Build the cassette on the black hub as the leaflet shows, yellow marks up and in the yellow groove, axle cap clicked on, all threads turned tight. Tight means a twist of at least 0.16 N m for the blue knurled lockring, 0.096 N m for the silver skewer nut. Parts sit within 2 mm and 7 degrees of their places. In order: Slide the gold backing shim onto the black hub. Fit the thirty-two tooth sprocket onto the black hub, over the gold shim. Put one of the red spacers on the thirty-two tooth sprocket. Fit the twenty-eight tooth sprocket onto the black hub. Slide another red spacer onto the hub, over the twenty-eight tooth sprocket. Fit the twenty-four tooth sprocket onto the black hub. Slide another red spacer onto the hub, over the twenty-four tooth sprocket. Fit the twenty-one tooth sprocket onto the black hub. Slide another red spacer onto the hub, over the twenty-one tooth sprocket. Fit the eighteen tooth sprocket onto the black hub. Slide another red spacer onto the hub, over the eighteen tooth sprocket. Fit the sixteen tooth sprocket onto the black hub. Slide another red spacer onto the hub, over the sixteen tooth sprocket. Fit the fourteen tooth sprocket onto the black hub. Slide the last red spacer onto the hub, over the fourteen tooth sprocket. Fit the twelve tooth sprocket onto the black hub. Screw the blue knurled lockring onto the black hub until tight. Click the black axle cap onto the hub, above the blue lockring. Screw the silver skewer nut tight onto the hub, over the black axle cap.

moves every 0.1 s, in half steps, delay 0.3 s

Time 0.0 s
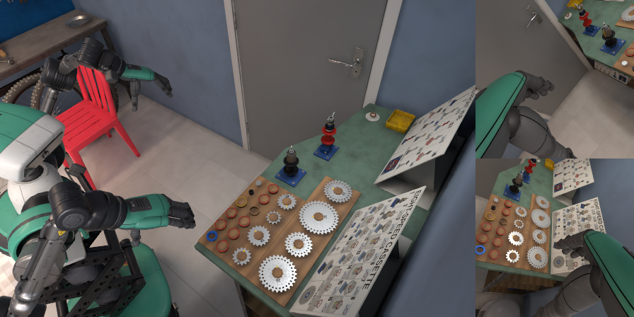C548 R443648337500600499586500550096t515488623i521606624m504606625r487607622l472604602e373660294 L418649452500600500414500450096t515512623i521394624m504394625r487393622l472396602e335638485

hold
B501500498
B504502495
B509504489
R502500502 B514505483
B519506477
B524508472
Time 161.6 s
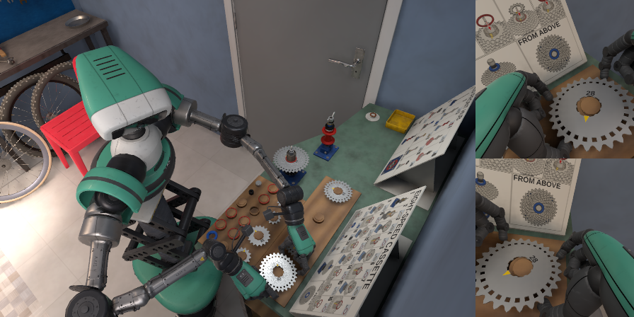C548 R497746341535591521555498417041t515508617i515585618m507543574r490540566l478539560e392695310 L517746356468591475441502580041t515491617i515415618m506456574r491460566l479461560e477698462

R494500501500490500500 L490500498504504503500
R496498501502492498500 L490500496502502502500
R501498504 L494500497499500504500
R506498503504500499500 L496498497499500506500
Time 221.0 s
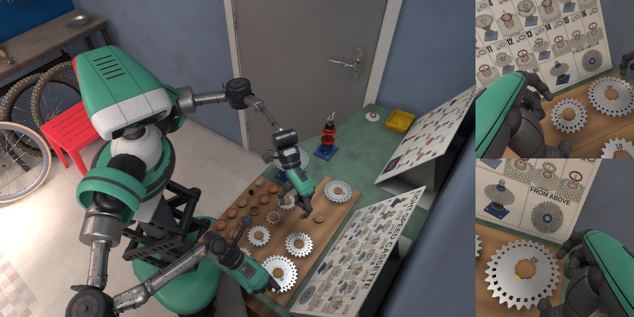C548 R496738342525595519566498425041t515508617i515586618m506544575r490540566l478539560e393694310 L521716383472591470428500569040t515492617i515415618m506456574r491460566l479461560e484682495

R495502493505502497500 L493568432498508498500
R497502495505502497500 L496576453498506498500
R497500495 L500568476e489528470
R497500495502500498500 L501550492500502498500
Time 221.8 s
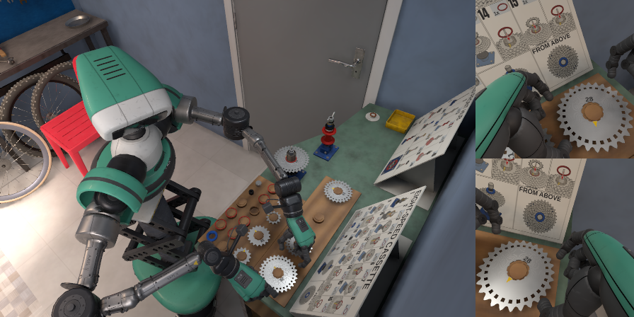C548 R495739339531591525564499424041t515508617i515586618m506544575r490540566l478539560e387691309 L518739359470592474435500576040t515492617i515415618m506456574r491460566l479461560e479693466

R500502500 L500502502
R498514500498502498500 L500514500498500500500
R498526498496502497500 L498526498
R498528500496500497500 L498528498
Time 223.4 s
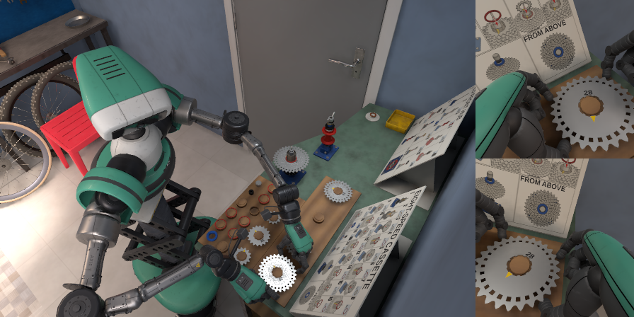C548 R496746339534591523564496423041t514509616i515586618m506544575r490540566l478539560e388693309 L517746357470591472435502576040t514491617i515415618m506456574r491460566l479461560e478698466

R502502502 L498502498
R501502506502502502500 L494502501500496502500
R502502511504504503500 L489502502502492502500
R504500511504504501500 L491500503500494502500i500500499
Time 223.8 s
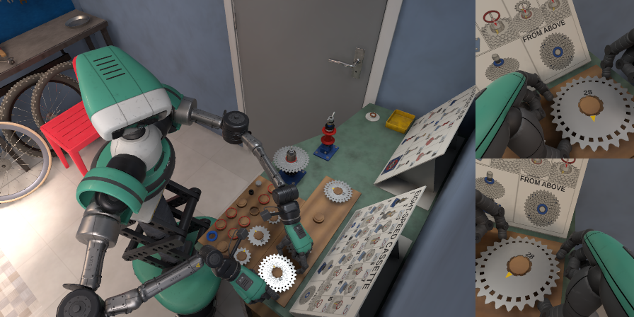C548 R496746339534591523564496423041t515509617i515586618m506544575r490540566l478539560e388693309 L516746357471591472435502576041t515492617i515415618m506456574r491460566l479461560e478698465

R504500511504502499500i500499500 L492500499497498504500
R505498509505500497500i500497500 L494498497499500506500
R505494509506498499500 L493496495501500506500
R505492505 L495492495501500504500
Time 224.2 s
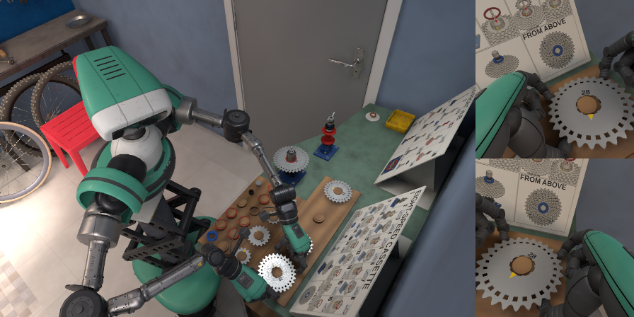C548 R496746340533591525562498422042t516508617i515588618m506544575r490540566l478539560e389694309 L515747357470591471432501573041t516491617i515414618m506456574r491460566l479461560e479697467

R506490503504500501500t499500500i500501500 L495492495501500504500t499500500
Ri500501500 L498494498502500502500
hold
hold
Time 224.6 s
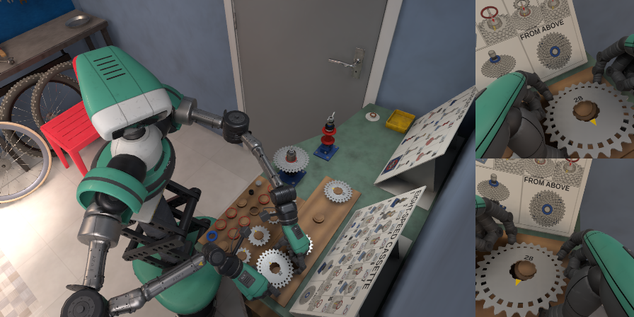C548 R498745342534590528563501422041t516508617i515585618m506544575r490540566l478539560e390694309 L514746356467590472432498573041t516492617i515415617m506456574r491460566l479461560e478697466

hold
R498502500498498502500 L503502505500502498500
R496504497496498501500 L509506508501506494500
R496506497494498501500 L512508510501506494500
R496506499494498501500 L512506510499506494500
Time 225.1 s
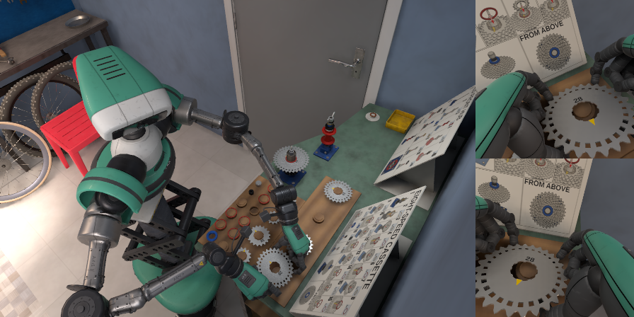C548 R498744342534590529562501422042t515508617i515585618m506544574r490540566l478539560e390694309 L514745356466590472432497573041t515492617i515415617m506456574r491460566l479461560e478697465

hold
R500500500
R498500498 L500502500
R497500495
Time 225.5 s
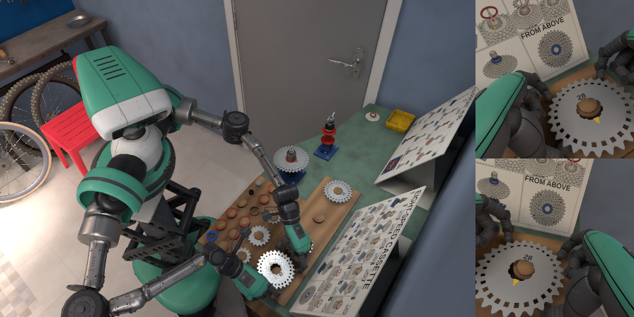C548 R497745341532591526563499423042t515508617i515585618m506544574r490540566l478539560e390694309 L515747358468591474435499576041t515492617i515415617m506456574r491460566l479461560e478698466

R495500495
R495498495
R494498497t500500499
R496500497
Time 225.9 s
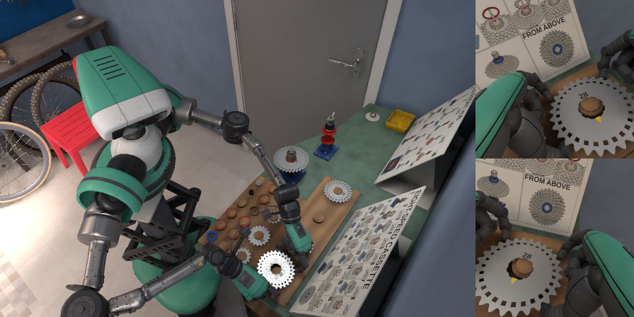C548 R497746341532591525564499423042t515508617i515585618m506544574r490540566l478539560e389694309 L516747358469591474435500576041t516492617i515415617m506456574r491460566l479461560e478698466

R496500497 Lt498499500
R495500495 L502500502
R493500495 L505500505
R493500495 L507502505
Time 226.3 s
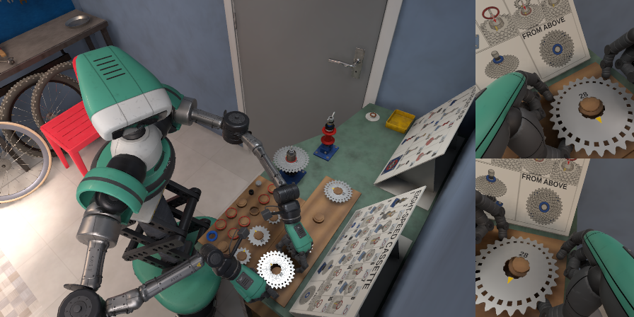C548 R496746340532591525564499423041t515508617i515585618m506544574r490540566l478539560e388693309 L516747358469591474435500576041t516492617i515415617m506456574r491460566l479461560e478698466

L505502505
hold
R500500500 Lt497500500
hold
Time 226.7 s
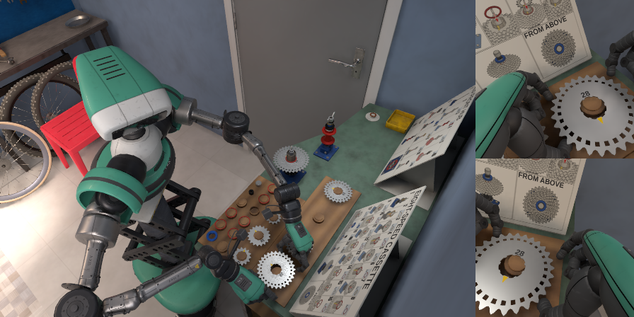C548 R495746339532591525564499423041t515508617i515585618m506544574r490540566l478539560e387692309 L517747359469591474435500576041t516491617i515415617m506456574r491460566l479461560e478698466

Lt497501500
hold
hold
Lt496501500
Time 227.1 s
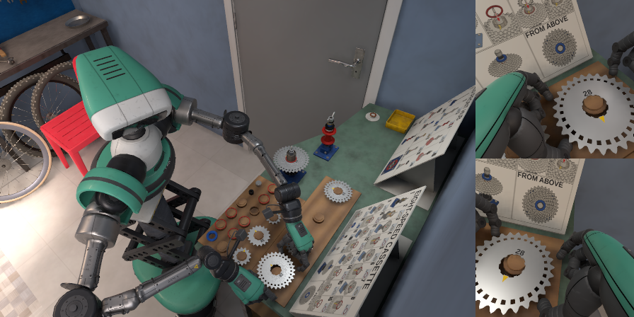C548 R494746339532591525564499423041t515508617i515585618m506544574r490540566l478539560e386692309 L517747359469591474435500576040t516491617i515415617m506456574r491460566l479461560e479698466

R500496500 L500498500
R500484500 L500488500
R500472500 L502478502
R500466500 L500466502t501500500e506478503
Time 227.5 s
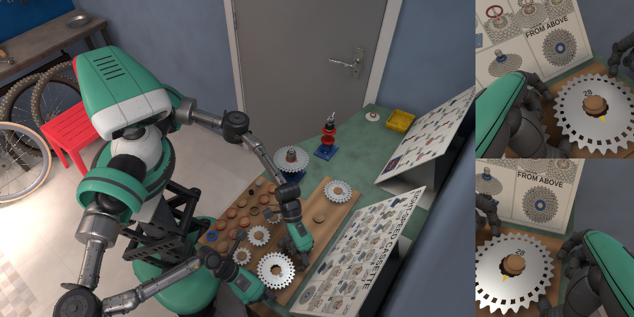C548 R494746339532591525564499423041t515508617i515585618m506544574r490540566l478539560e386692309 L517747359469591474435500576040t516491617i515415617m506456574r491460566l479461560e479698466

R500468500 L500464500t502500500
R500478500 L498476500
L498492500
Lt501500500
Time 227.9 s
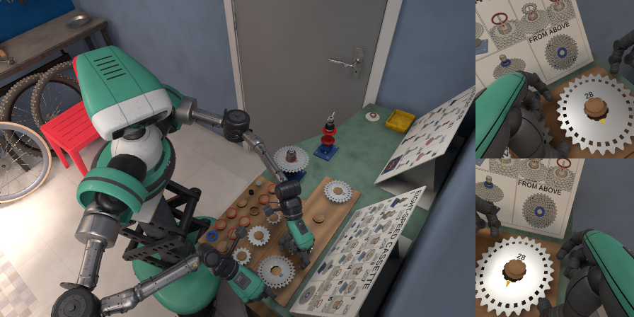C548 R494741339532591525564499423041t515508617i515585618m506544574r490540566l478539560e386691309 L517743359469591474435500576041t512492617i515415617m506456574r491460566l479461560e479696467

hold
L500494500
L500474502
L501450508500498500500
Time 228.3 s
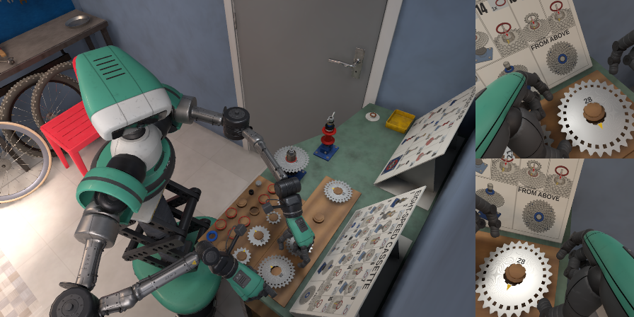C548 R494739339532591525564499423041t515508617i515585618m506544574r490540566l478539560e386690309 L517740359469591474435500576041t514492617i515415617m506456574r491460566l479461560e479694467

L504424525500494500500
L505412543500492500500
L509416568500490500500e518454572
L510432587500490500500e515460590
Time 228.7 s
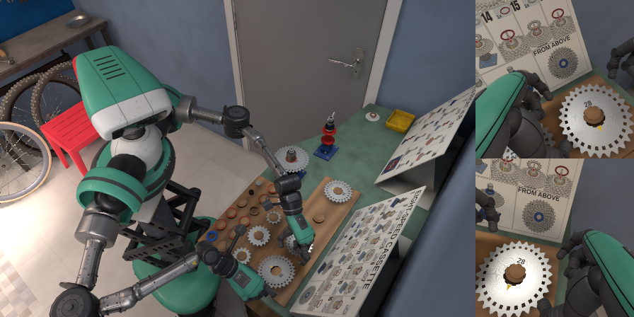C548 R494739339532591525564499423041t515508617i515585618m506544574r490540566l478539560e386690309 L517735360469591473435500576041t515492617i515415617m506456574r491460566l479461560e480692468

L513448602500490500500e510472599
L514458608500492502500e502484600
L514462608500492502500e494488596
L514462608502492502500e486488595
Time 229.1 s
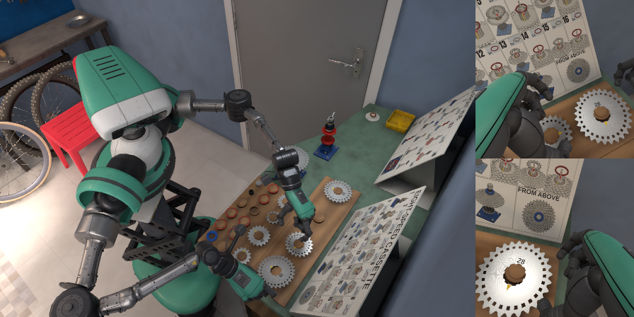C548 R494739339532591525564499423041t515508617i515585618m506544574r490540566l478539560e386690309 L519719372472591471430501571041t515492617i515415617m506456574r491460566l479461560e483683482

L514464610502492500500e483490588
L514462610500492500500e477492587
L514462608500494500500e475492579
L514462608502494502500
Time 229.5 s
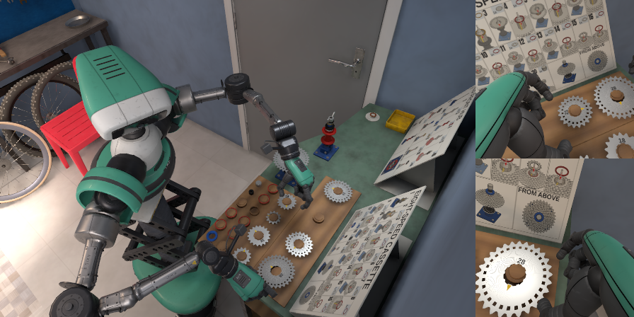C548 R494739339532591525564499423041t515508617i515585618m506544574r490540566l478539560e386690309 L522710394473591469425501566041t515492617i515415617m506456574r491460566l479461560e483680503

L514464610502492502500
L514464610500492502500
L516464608500492500500
L516464608500492500500e460492558
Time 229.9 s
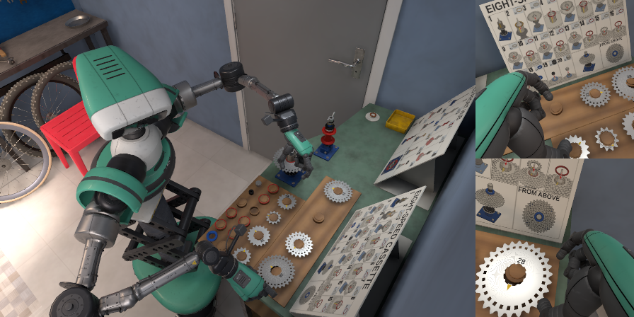C548 R494739339532591525564499423041t515508617i515585618m506544574r490540566l478539560e386690309 L525703416475591467421501562041t515492617i515415617m506456574r491460566l479461560e477679520

L514466610500490500500
L514472612502490502500
L516478612502492502500
R500500500 L516482610500494500500
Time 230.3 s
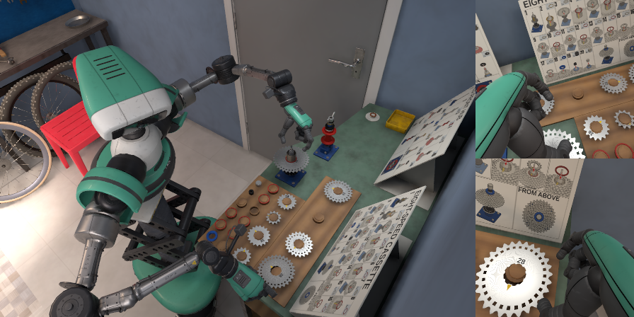C548 R494739339532591525564499423041t515508617i515585618m506544574r490540566l478539560e386690309 L529695438478591465417501556041t515492617i515415617m506456574r491460566l479461560e470678533

L514486608500494500500
L513490602500494500500
L511496579500494502500e476496520
L507498554
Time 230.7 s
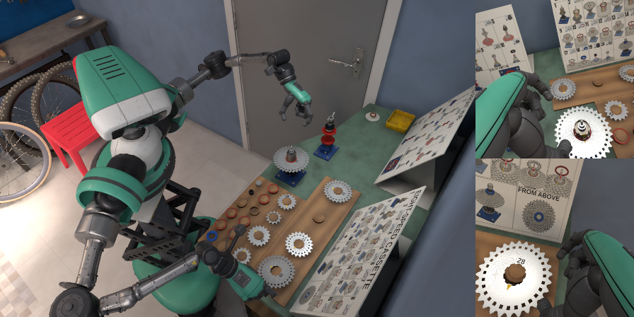C548 R494739339532591525564499423041t515508617i515585618m506544574r490540566l478539560e386690309 L531690459479591464414501551041t515492617i515415617m506456574r491460566l479461560e461679543

L504498527
hold
hold
hold
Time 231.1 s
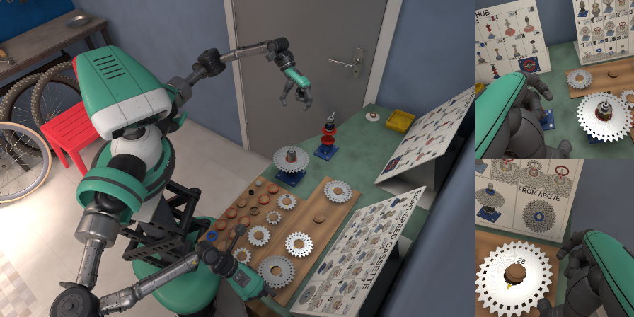C548 R494739339532591525564499423041t515508617i515585618m506544574r490540566l478539560e386690309 L534689478480590462412501547041t515492617i515415617m506456574r491460566l479461560e455679548

R500490500t500497505i500505507
R500482500t496491508i500508508
R500484500t499485507i500514505
Rt501486502i501513500
Rt503490499i501510498
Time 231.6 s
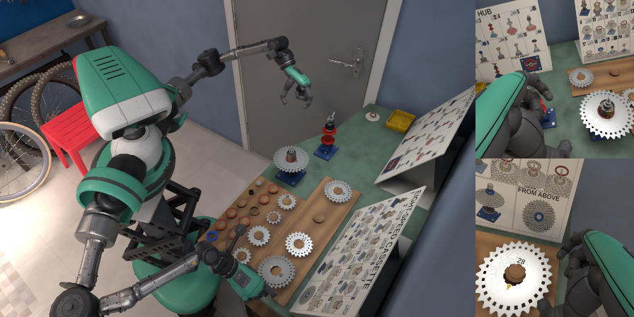C548 R494738339532591525564499423043t515507618i515587620m506544574r490540566l478539560e386690309 L534689480480590462412501547041t515492617i515415617m506456574r491460566l479461560e455679548

Rt501494499
hold
hold
hold
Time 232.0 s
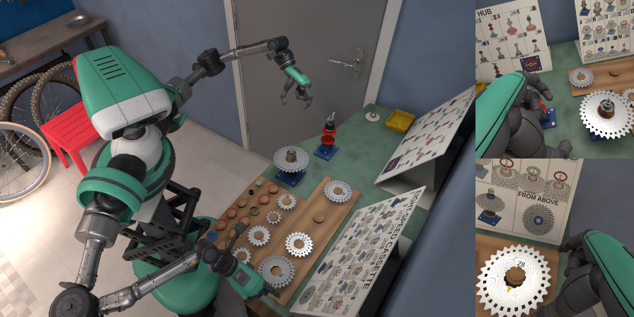C548 R494736339532591525564499423066t515492624i515603625m506544574r490540566l478539560e386690309 L534689480480590462412501547041t515492617i515415617m506456574r491460566l479461560e455679548

hold
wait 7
R500496500498492500500t500505502i500497501
R500494500496482497500t500507502i500495501
R500492500494472497500t500506501i500495501
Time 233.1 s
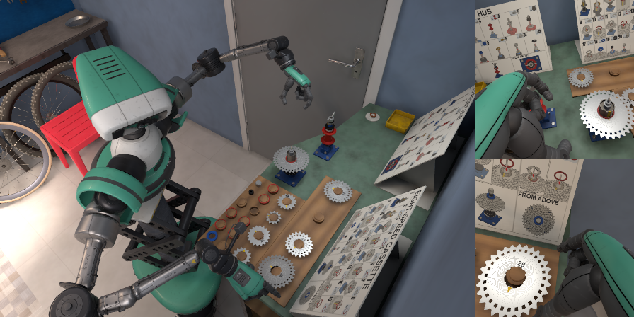C548 R494736339532591525564499423071t515488623i516603625m506544574r490540566l478539560e386690309 L534689479480590462412501547041t515492617i515415617m506456574r491460566l479461560e455679548

R500492500492466497500t500505500i500497500
R504490503493464495500t500508501i500493501m500500499r500500499l501500499
R503492505493462495500t500501500i500499500m500500499r499500500l501500500
R503494505493462495500t500506501i500494501r500500499l500500499
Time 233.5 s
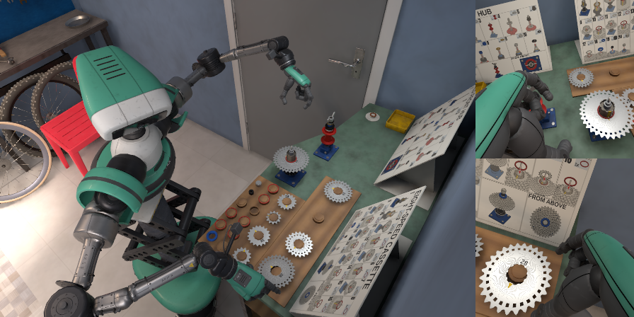C548 R494735339529592527574496433061t515495625i516598626m506544574r490540566l478539560e384688309 L534689480480590462412501547041t515492617i515415617m506456574r491460566l479461560e455679548

R503496505493462495500t500497499i500503499m500500501r500500501l500500501
R504498503492462497500m500500501
R503500505492460497500
R505500507495460495500
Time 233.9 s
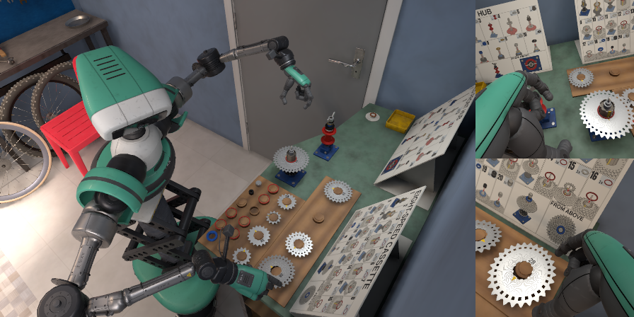C548 R495734340525592529588491453055t515499625i516594626m506544574r490540566l479539559e381686309 L534689480480590462412501547041t515492617i515415617m506456574r491460566l479461560e455679548

R505498507493462495500r500500499l500500499
R505498507493462495500
R507500509492462497500
R507500509492462497500
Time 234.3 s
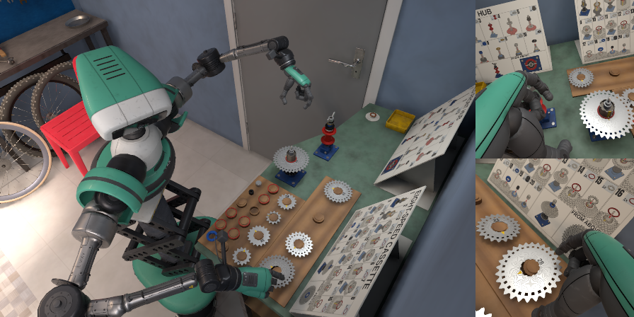C548 R496734341519593531598486483059t515496624i516597625m506544575r490540567l479539560e381686309 L534689479480590462412501547041t515492617i515415617m506456574r491460566l479461560e455679548

R507498509493460495500
R505498509493460495500
R504500511492460497500e528510501
R505500509492462497500e532508501
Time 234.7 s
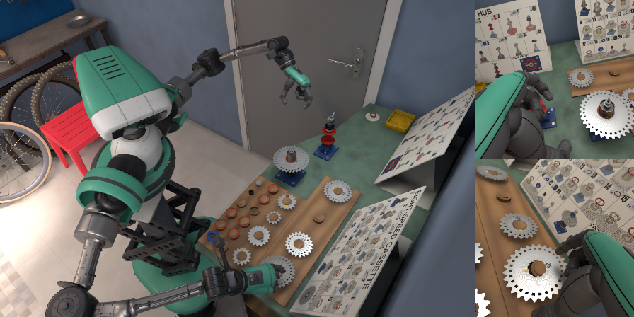C548 R497734343513594530598483511059t515496624i516597625m506544575r490540566l478539559e384689309 L534689479480590462412501547041t515492617i515415617m506456574r491460566l479461560e455679548

R507498509493462495500e532514503
R504502511493462495500
R504500511492462497500
R505500509492460497500
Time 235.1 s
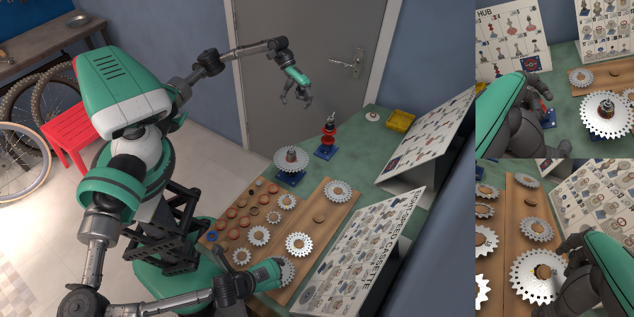C548 R498734345507596528591482538059t515496624i516597625m506544575r490540566l478539559e390691309 L534689479480590462412501547041t515492617i515415617m506456574r491460566l479461560e455679548

R507498509492460497500
R507500509492462497500
R506500511492462497500
R504498511493462495500
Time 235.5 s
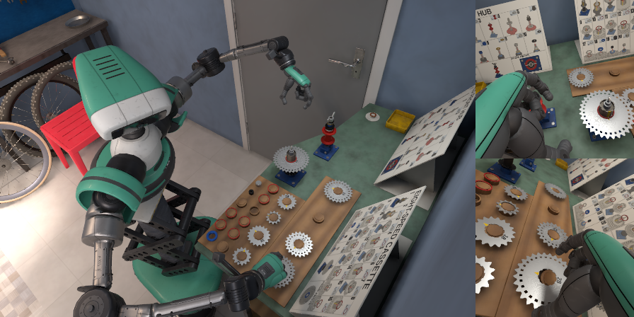C548 R499734347503597525575482563059t515496624i516597625m506544575r490540566l478539559e397695310 L534689479480590462412501547041t515492617i515415617m506456574r491460566l479461560e455679548

R504498511493462495500
R504498511492462497500
R504500511492462497500
R506500511490462496500
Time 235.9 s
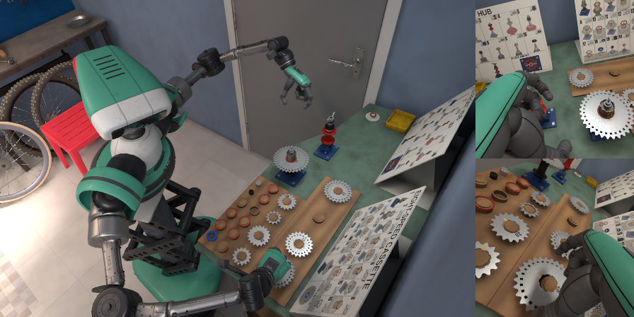C548 R500734349500598520555483582059t515496624i516597625m506544575r490540566l478539559e406699313 L534689480480590462412501547041t515492617i515415617m506456574r491460566l479461560e455679548

R506500511490460496500
R504498511492460497500e543494519
R502498511492462497500
R505498509492462497500
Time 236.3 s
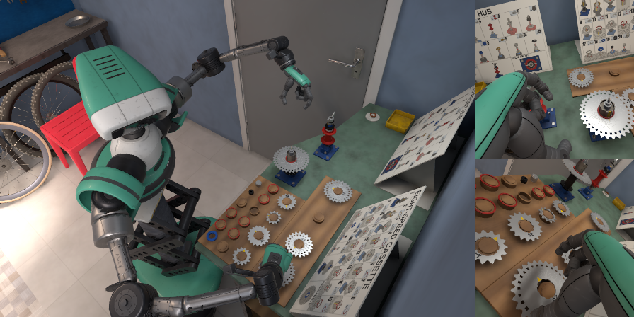C548 R501734351498599514530487595059t515496624i516597625m506544575r490540566l478539559e415700316 L534689479480590462412501547041t515492617i515415617m506456574r491460566l479461560e455679548

R504500511492462497500
R504498511492462497500
R505498509492462497500
R503500509492462497500
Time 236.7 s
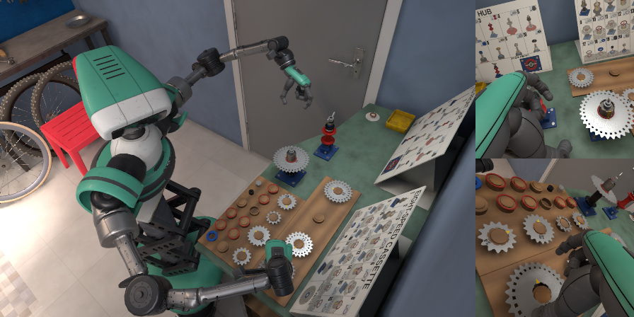C548 R502734353497600508502492600059t515496624i516597625m506544575r490540566l478539559e424699320 L534689479480590462412501547041t515492617i515415617m506456574r491460566l479461560e455679548

R501502506492466497500
R501502504494472497500
R502502502496482497500
R500502502498490498500
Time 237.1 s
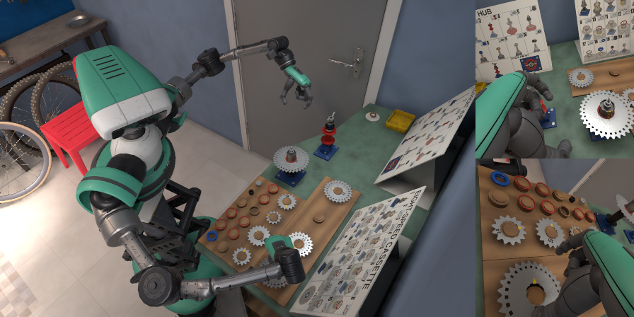C548 R502734354499600503475497597059t515496624i516597625m506544575r490540566l478539559e432699325 L534689480480590462412501547041t515492617i515415617m506456574r491460566l479461560e455679548

hold
hold
R498510502494502499500
R498520502490502496500
